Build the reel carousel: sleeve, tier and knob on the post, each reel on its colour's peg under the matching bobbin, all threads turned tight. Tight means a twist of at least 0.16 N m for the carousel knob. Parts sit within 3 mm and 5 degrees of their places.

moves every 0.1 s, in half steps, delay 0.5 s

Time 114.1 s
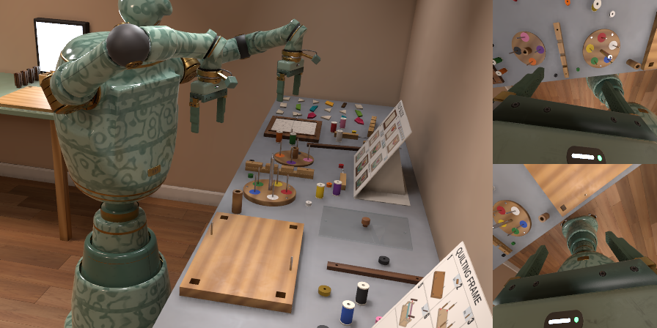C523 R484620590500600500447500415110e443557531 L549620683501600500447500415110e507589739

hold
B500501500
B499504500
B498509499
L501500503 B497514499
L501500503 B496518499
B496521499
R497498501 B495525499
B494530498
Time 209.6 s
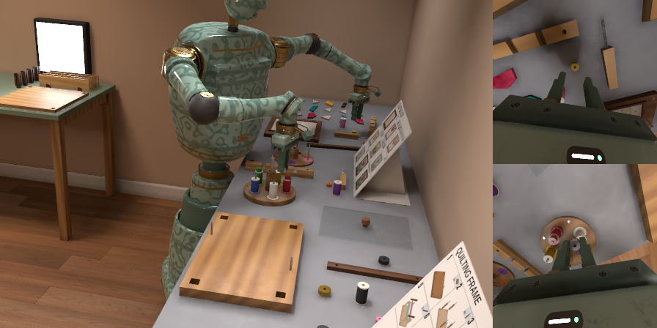C523 R542670640501600499448500414019e479611604 L648682834500600500430500429035e583596828

hold
R500500500
hold
hold
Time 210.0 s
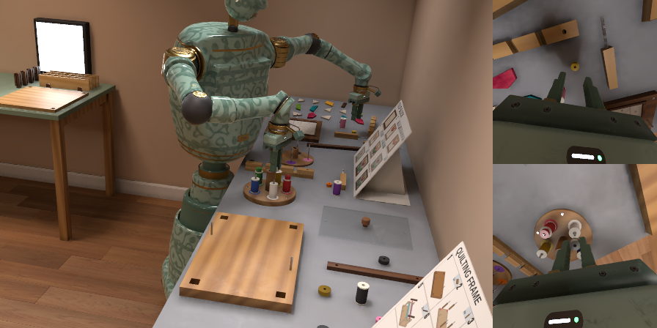C523 R539671640500600500447500415019e476611603 L648682834500600500430500429035e583596828

hold
R498512499 L500522500
R498526499 L500548500
R500528500 L503560499
R500524500 L503560499
R500518500 L500546500
R500512500500500500500 L499530502499500497480
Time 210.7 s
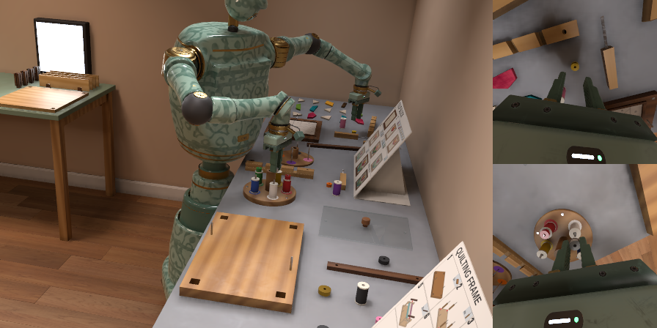C523 R539671640500600500447500415019e476612603 L648683834500600500430500429035e584597828

R498512499 L499514502
R498514499 L499504502500500500500
R500516500
R500514500
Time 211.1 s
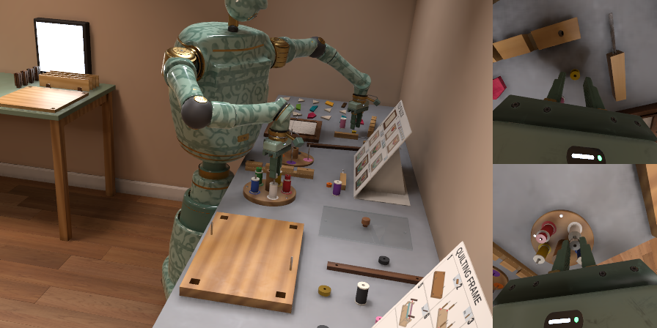C523 R539677640500600500447500415019e476616604 L649696833499600500430500429035e590600823

R499508502
hold
hold
R500502500500500500514
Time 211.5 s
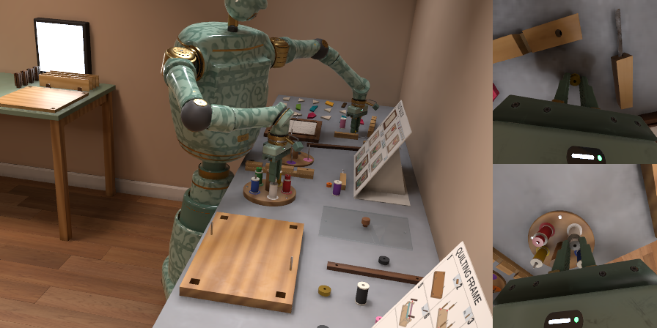C523 R539680640500600500447500415019e476618605 L649698833500600500430500429019e591601822

hold
hold
hold
R497488501 L500488500
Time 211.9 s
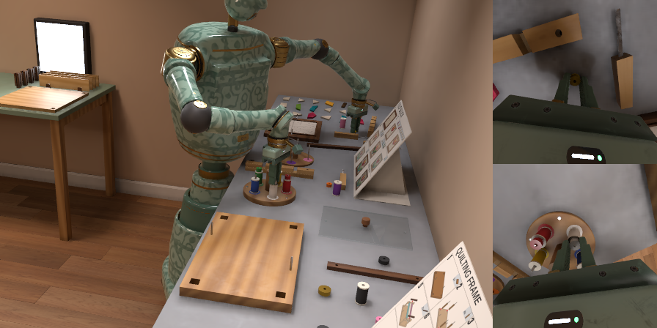C523 R539682640500600500447500415019e476618605 L649698834500600500430500429019e591601822

R494470498 L498464499
R477464494500496500500e480484491 L498436496500504500500
R454472485500486500500 L494414491500508500500
R440484481502480501500 L488412475499512502500e454482531
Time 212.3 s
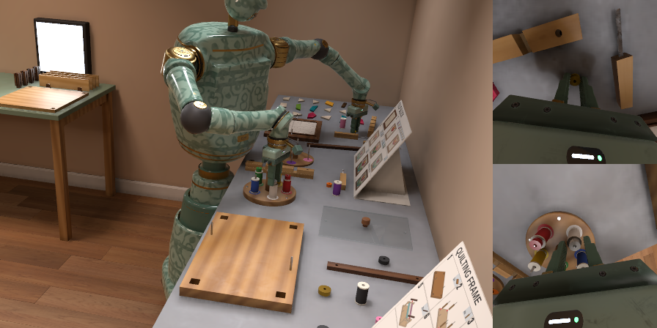C523 R539682640500600500447500415033e475619605 L649698834500600500430500429019e591601822

R440492478499478502500 L479424449499514502500
R449498482499480502500 L472444425500516500500
R462498488500486500500 L467464411500516500500
R476500493500494500500 L464480404499516502500
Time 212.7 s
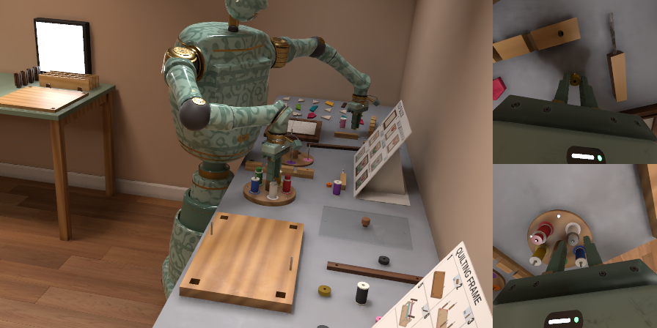C523 R536677639500600500449500414033e470615603 L649689833500600500428500430019e584597827

L462490403499516502500e496496502
L464496402499516502500e504500498
L462498401499514502500e512500494
L459498401499514502500e515502493
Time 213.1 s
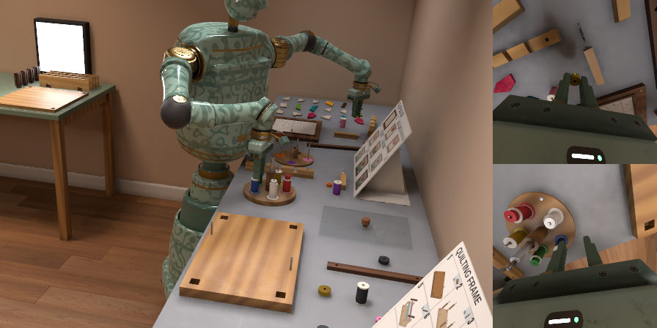C523 R524675634500600500463500407033e458614601 L644674820501600500421501439019e576592832

L458498403499516502500e524504487
L457498404499516502500e527504485
L456498406499516502500e534506480
L454496405500516500500e539508476
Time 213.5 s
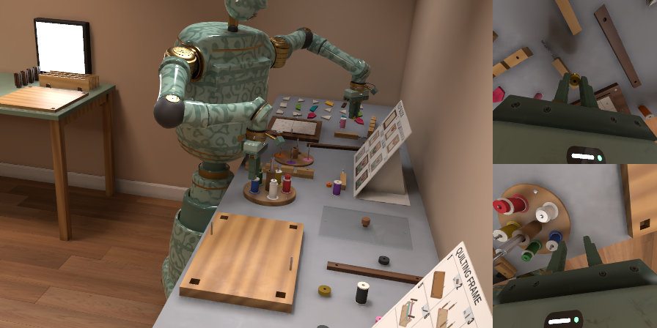C523 R522675634500600500465500406033e457614601 L636672799501600500415501448019e576591832

L450498407500516500500e541512472
L449498409499516502500e544516468
L448498410499514502500e549522461
L447498412500514500500
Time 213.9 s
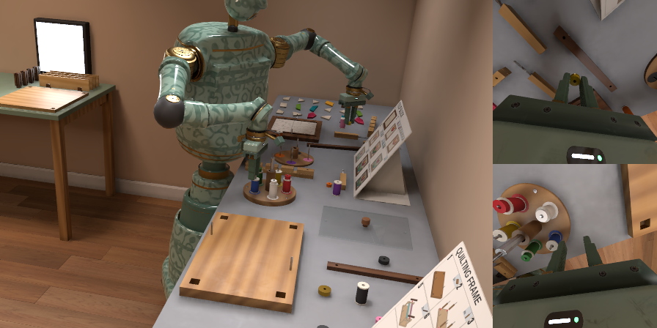C523 R522675634500600500465500406033e457614601 L626671778500600500409500458019e582592829

L446498414500516500500
L443498414499516502500
L441496413499516502500
L440498415500516500500
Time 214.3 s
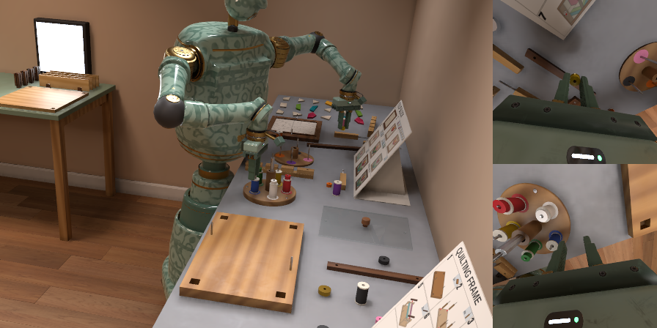C523 R522675634500600500465500407033e457614601 L615671757500600500405500470019e592596821

L439498416498516499500
L439498416497514501500
L439498416499514502500
L443502421500514500500
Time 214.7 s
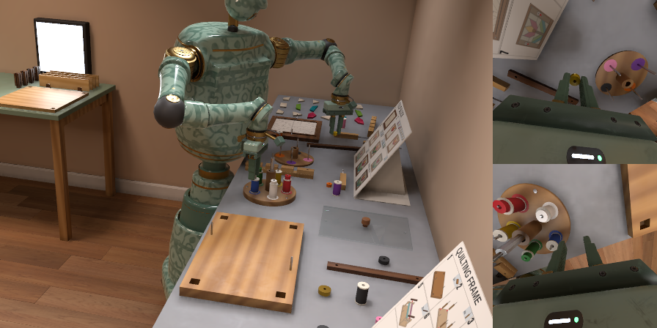C523 R522675634500600500465500407033e457614601 L603671738500600500402500481019e604601807

L449508430500514500500
L459512447500510500500
L474514467497506501500
L487512484
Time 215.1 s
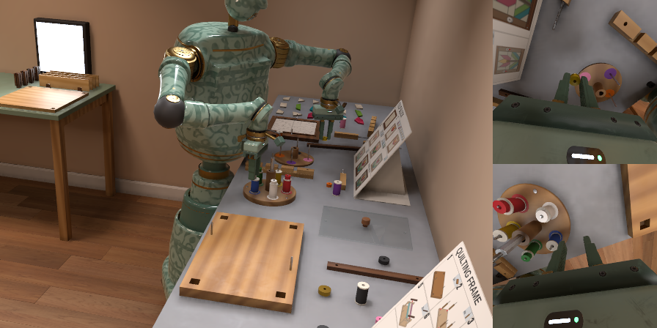C523 R522675634500600500465500407033e457614601 L589670719500600500400500492019e614608784

hold
L500500500500500500500
hold
hold
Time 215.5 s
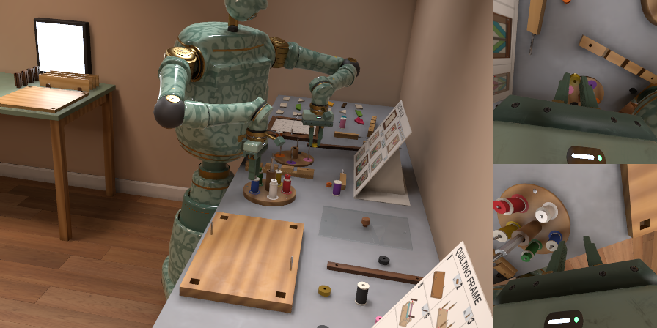C523 R522675634500600500465500407033e457614601 L579672706500600501400500501019e616612766

B500499502
B500494508
B500487516
B500480525
B500474533
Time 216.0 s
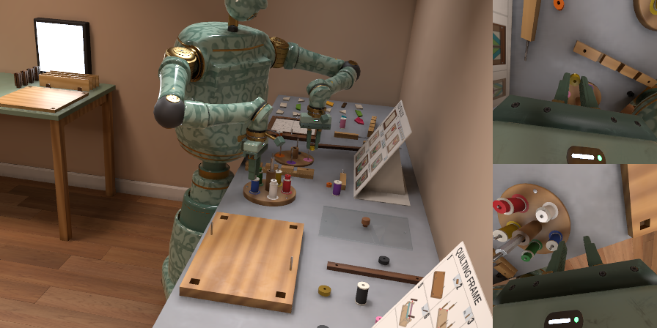C523 R522675634500600500465500407033e457614601 L578674704500600500400500502019e616613766

B500468541
B500462548
B500457555
B501452561
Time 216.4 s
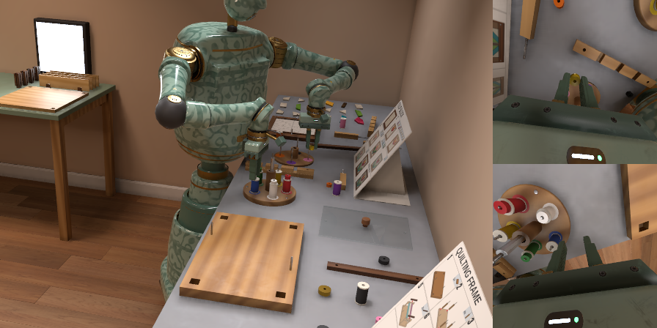C523 R522675632500600500468500405033e459614596 L576674705500600500400500498019e611613768

B501448565
B501445569
B502443572
B502441575
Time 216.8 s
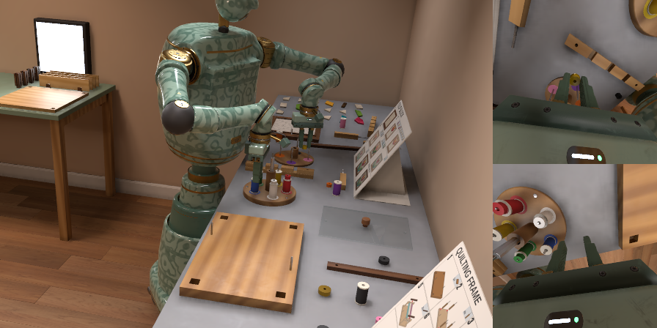C523 R525675627500600500481500402033e468614581 L568674706500600500401500485019e593613774

B502440576
B502441575
B502442573
B502443571
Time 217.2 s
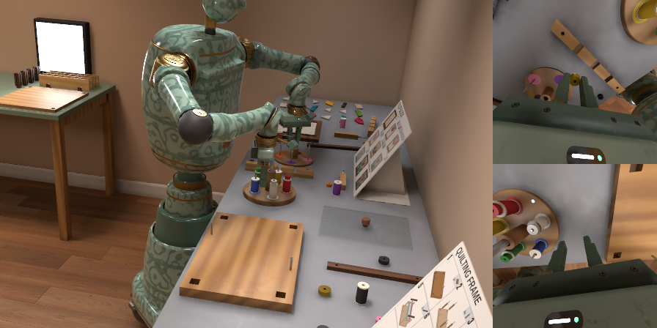C523 R530675620500600500501500400033e484614563 L556674706500600500406500465019e566613777

B502446568
B501450564
B501454559
R499498502 B501458554
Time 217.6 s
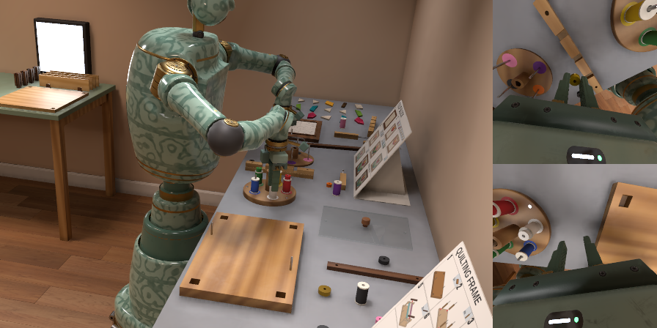C523 R538675613500600500524500403033e506614547 L543673703500600500417500444019e536613774

B500463547
B500469539
B500475531
B500482523
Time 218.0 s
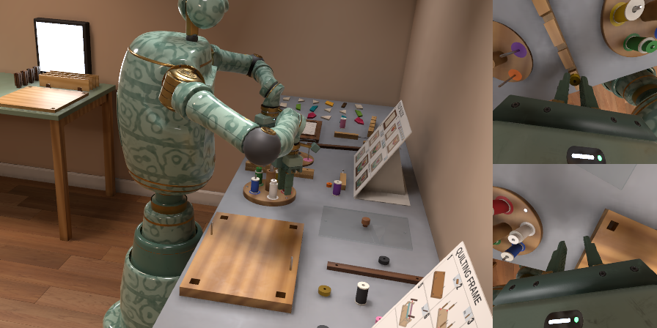C523 R546675608500600500544500410033e527614538 L533674697500600500430500428019e512613767

B500489514
hold
hold
hold
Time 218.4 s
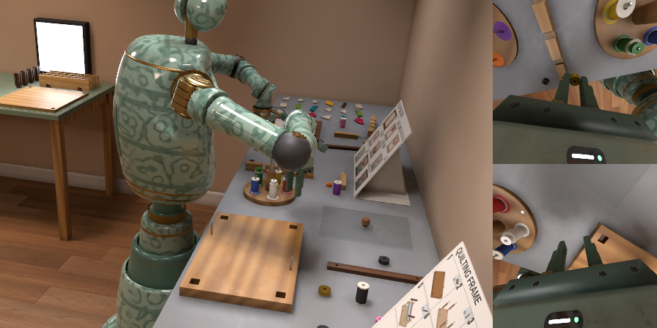C523 R551675606500600500555500417033e542614534 L527673693500600500441500420019e498613759

hold
hold
R492498473 L514496480500514500500
R485498444 L527492461500526500500
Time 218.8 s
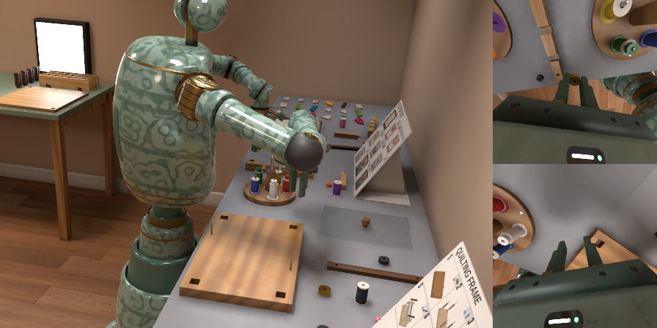C523 R553675606500600500558500419033e545614534 L525674692500600500443500418019e495613758

R481500419 L534490448500532500500
R477500404 L536492445500534500500
R473498399 L538490446500536500500
R474498397 L539490447498536499500
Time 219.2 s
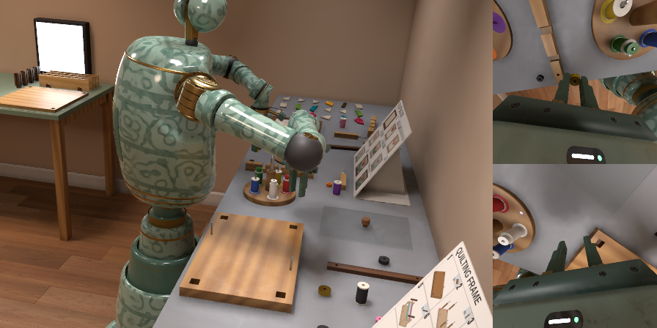C523 R553675605500600500558500419033e543614531 L526674691500600500442500418019e497613757

R475498395 L538490446498536499500
R473498396499502502500 L536492447501534498500
R473498396 L531492456501528498500
R473498396 L525494464498520499500
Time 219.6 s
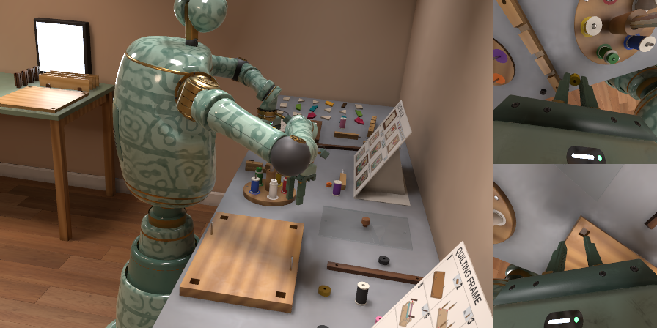C523 R548675587501600500558500419033e528610514 L533672680499600500424500435019e510613746

R475498395 L514500480498510499500
R475498395 L502504494
R473498396 L498504499
R473498396e418466499 L500502500
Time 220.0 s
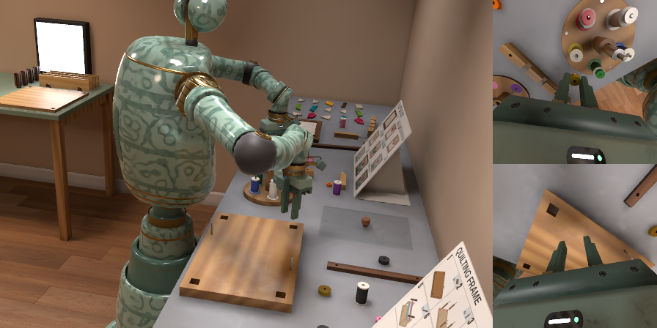C523 R543675564500600500558500418033e505601500 L542670668500600501409500458019e519613736

R473498396e424476504
R474498397e437480507
R474498397499500502500e444484507 L499500502
R474498397
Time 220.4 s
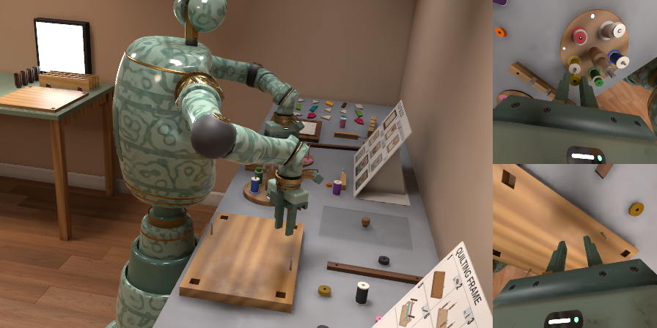C523 R538675540501600500557500418033e484590496 L544670665500600500407500464019e520614733

R475500395500502500500
R474500394
R474500397e478504504
R473504399e484514501
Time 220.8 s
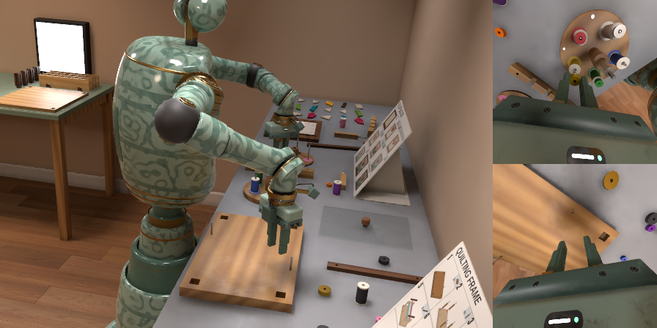C523 R532674517500600500557500418033e469585497 L544670665500600500407500464019e520614733

R475512402e497518498
R479520415e509522494
R485528441
R493532468
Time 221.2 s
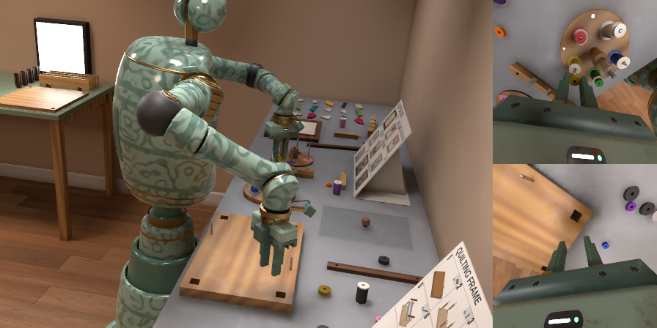C523 R527675494500600501557500418033e462585499 L544670665500600500407500464019e520614733

R497522486499500502500
R499508497
hold
hold
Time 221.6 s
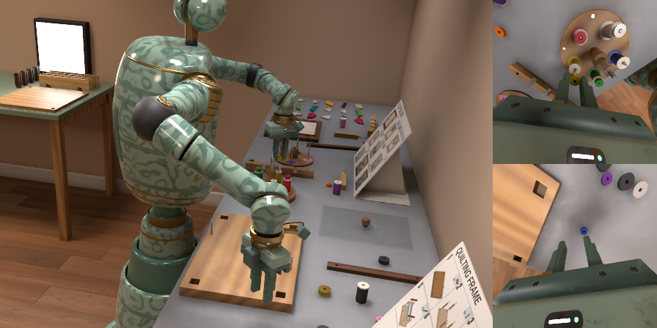C523 R522678474500600500557500418033e463589498 L544670665500600500407500464019e520614733

R500500500
hold
hold
hold
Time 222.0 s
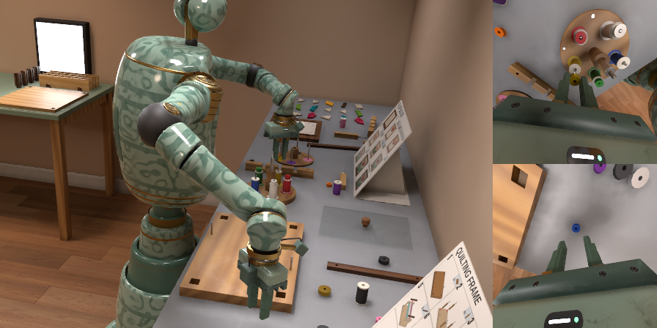C523 R521682471500600500557501418033e464590497 L544670665500600500407500464019e520614733

hold
hold
R502500501
hold
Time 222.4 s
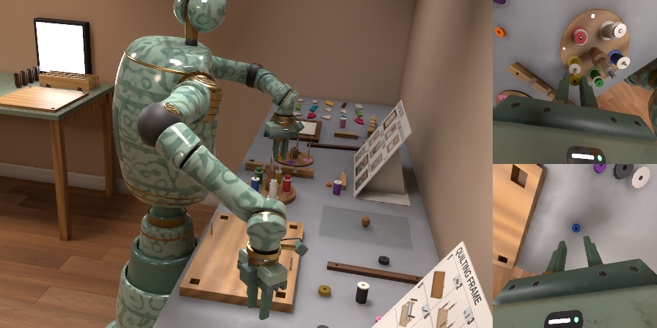C523 R521682471500600500557500418033e465590497 L544670665500600500407500464019e520614733

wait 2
R506522499 L500516500
R511546498 L500530500
R510560500 L500528500e494528498
R506562499 L499522502
R501550498 L499518502
R500532500498500499481 L498516499
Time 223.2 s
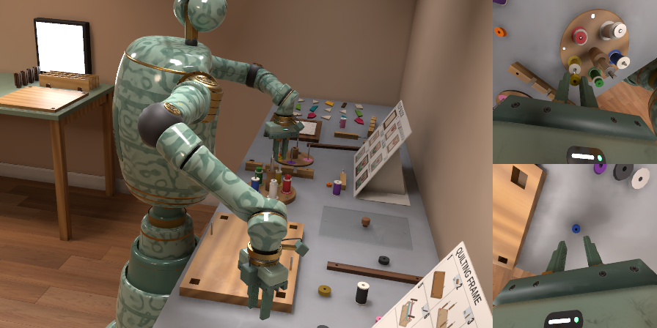C523 R522683471500600500557500418033e466591497 L544671665500600500407500464019e520615733

R499516502 L500516500
R499504502 L499518502
L500514500
hold
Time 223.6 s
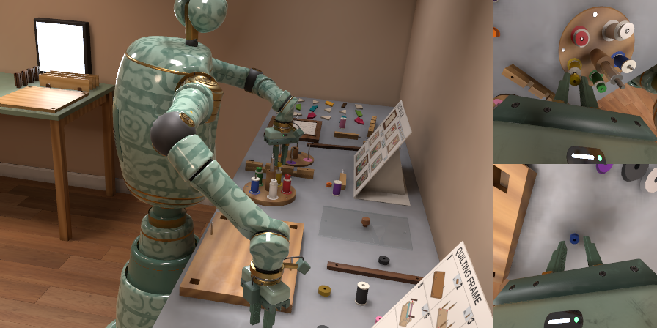C523 R524696470499600500557501418033e474595496 L544677665500600500407500464019e518620733

L498500499
hold
L500500500500500500514
hold
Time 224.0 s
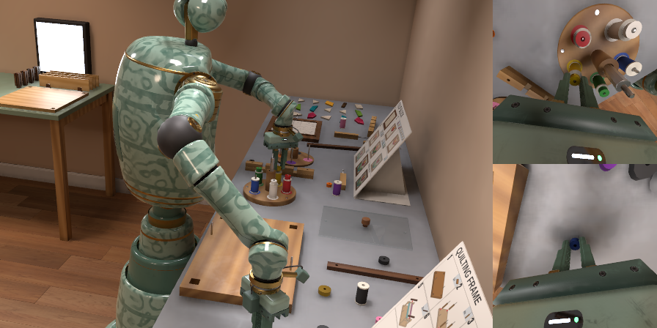C523 R524699470500600499557500417018e475596496 L544681665500600500407500464019e518622732

hold
hold
R497500501 L500496500
R497478501 L504478512
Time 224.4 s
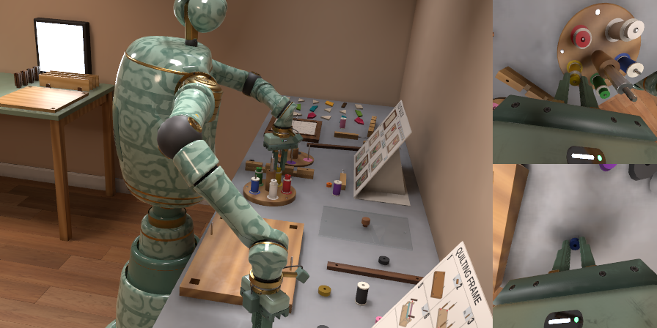C523 R524699470500600499557499417018e475596496 L544681665500600500407500464033e518622732

R499448502 L508462527500504500504
R499420502500496500500e458480505 L515466549500516500500
R501406506502492501500e455474508 L521478568500528500508
R509408526502492501500e465472508 L521488575500534500500
R519420550500492500500 L522494576500538500504
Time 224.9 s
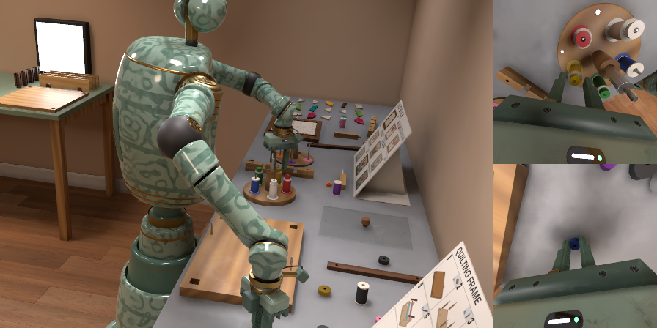C523 R524697470500600500557500418019e474595496 L545679666500600500407500464033e518621733

R528442573500492500500 L524496578500538500500
R533464589502490501500 L523498579500536500504
R538482597502490501500e514496497 L524500578500536500500
R536494598502492501500 L524498578500538500500
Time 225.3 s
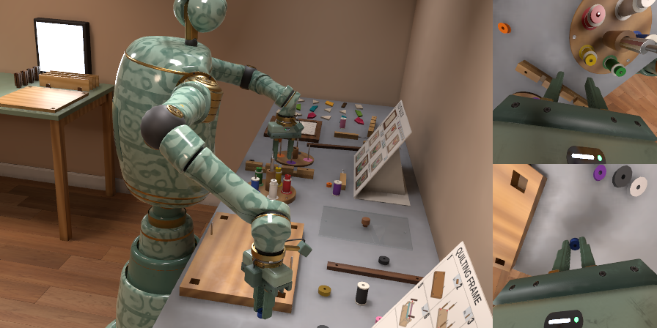C523 R524678473500600500560500420018e465589498 L549674679500600500402500482041e512618742

R536498598501492498500 L524498578502538501500
R536500598501490498500 L524498578500538500500
R536500598502490501500 L522500576500538500500
R535500600502490501500e558522494 L522500576501536498500
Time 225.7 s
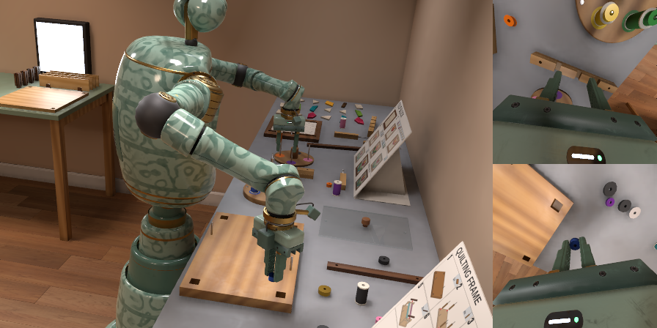C523 R531670491500600499565500424018e465585498 L554673696500600499401500510049e504618750

R531500599500490500500e557526495 L522502576501536498500
R525500600500492500500e560526498 L524504578500538500500
R520500601500492500500 L524512575500538500500
R516500603501490498500 L521520571501536498500
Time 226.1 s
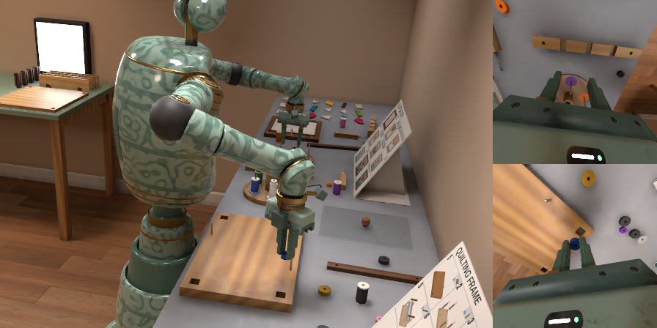C523 R539669513500600500570500429018e474586497 L560673714499600499408500539049e499618754

R510502604501490498500 L515528552501528498500
R506500604500492500500 L508530530501520498500
R501500603502492501500 L504522512
R496500604502490501500
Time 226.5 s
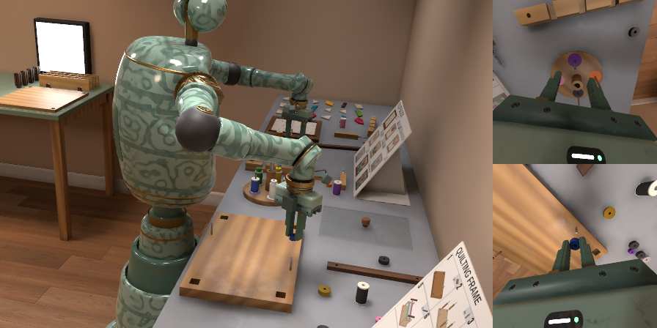C523 R545669535500600499575500434018e488592496 L565674731499600499422500563049e497619755

R491500604500490500500 L500502500
R489500604501492498500e588534552
R486500605501492498500
R483500602502490501500
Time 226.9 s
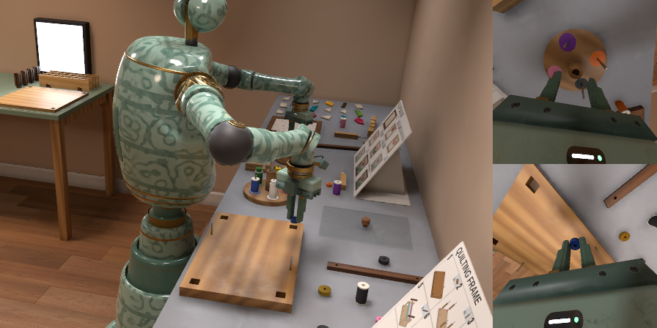C523 R546670559500600500579500439018e505600500 L568680739500600500433500574049e497622754

R480500603502490501500 L498500499
R478500602500492500500
R474500601501492498500
R471500602503490499500
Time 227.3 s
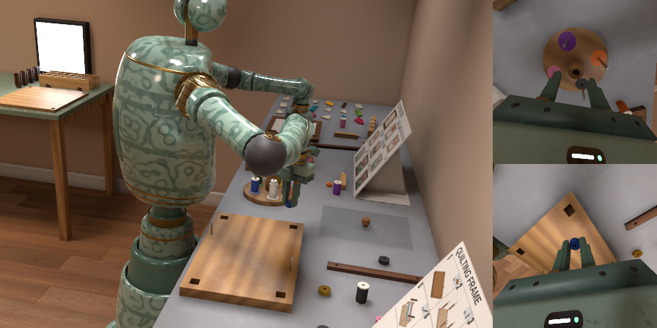C523 R544670582500600500583499445018e525609512 L568681739500600500433500574049e497622754

R469498600502490501500
R469498600502492501500
R468500599503492499500
R466500598503492499500e523510611
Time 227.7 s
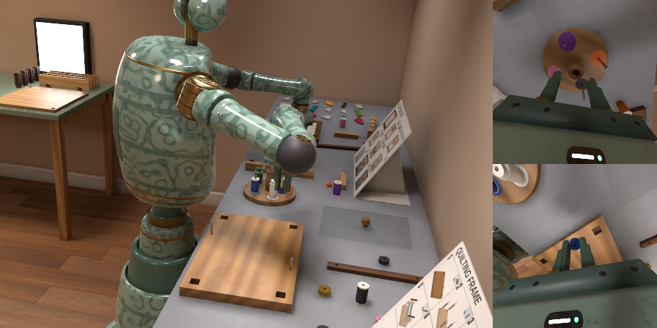C523 R539670604500600499587499451018e543614532 L568681739500600500433500574049e497622754

R467498594502492501500e514510607
R468500585502492501500e503506597
R475500568503494499500e498504574
R483500546503496499500e495504550
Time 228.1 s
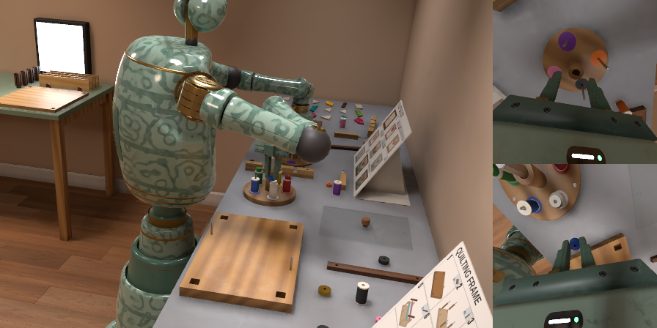C523 R532670626500600499590500457018e554615557 L568681739500600500433500574049e497622754

R491504523e496508524
R498506506
R500504500
hold
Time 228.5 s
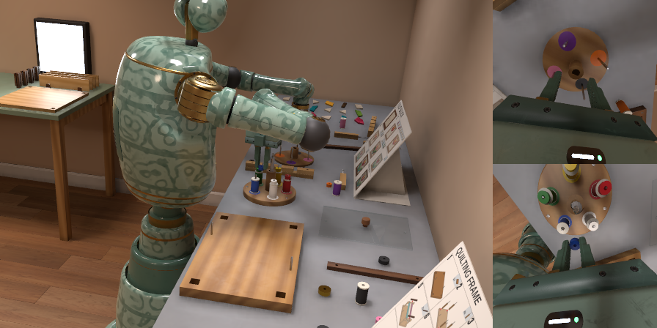C523 R525670645500600500592500462018e555616578 L568681739500600500433500574049e497622754

hold
R500500500
hold
hold
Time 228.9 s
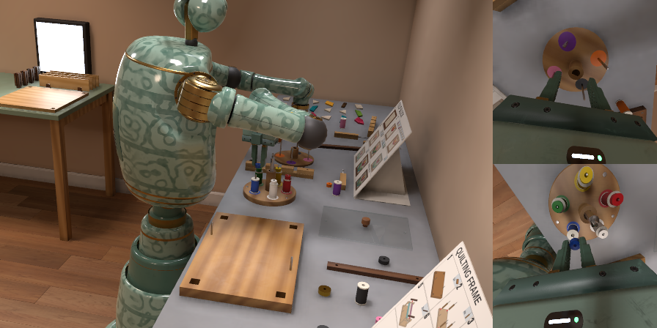C523 R524671648500600501593500463018e555617581 L568681738500600500433500574049e497622754

R498500499
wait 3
R496510499 L496518499
R491522499 L494536498
R493526500 L496546499
R496522499 L497546501
R498516499 L498536499
